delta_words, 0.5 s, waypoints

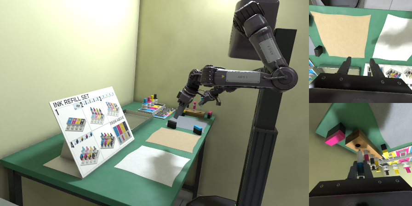R 381 396 1660, -40 71 58, -82 0 -57, 16. L 147 329 1102, -31 94 14, -40 0 -92, 55. Base. Camera 499, 2 25 97, 100 -9 0

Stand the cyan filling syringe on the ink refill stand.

R left 40 up 20 near 50 ccw 15 close 5 L right 0 B501500500
